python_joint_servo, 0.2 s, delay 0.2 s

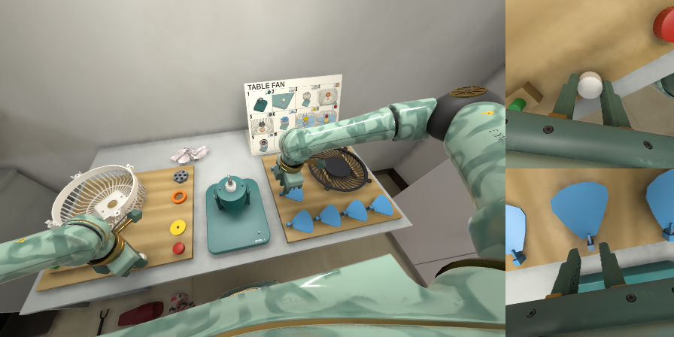R joints 92 43 -113 111 99 -79 5, 415 -193 857, 0 0 -100, -100 2 0, 26. L joints 72 69 -106 131 79 -81 46, 298 285 822, 0 0 -100, -74 -68 0, 29. Torso joints 338. Base. Camera 139 -16 1366, 59 -13 -79, -22 -98 0
right.servo_j([1.602, 0.749, -1.974, 1.944, 1.722, -1.381, 0.093])
right.gripper.move(0.026)
left.servo_j([1.257, 1.203, -1.843, 2.286, 1.375, -1.408, 0.799])
left.gripper.move(0.029)
torso.move(0.338)
base.move(0.000, 0.000, 0.000)

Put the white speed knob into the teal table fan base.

right.servo_j([1.603, 0.751, -1.973, 1.945, 1.723, -1.381, 0.092])
left.servo_j([1.362, 1.004, -1.859, 2.357, 1.500, -1.571, 1.087])
left.gripper.move(0.000)
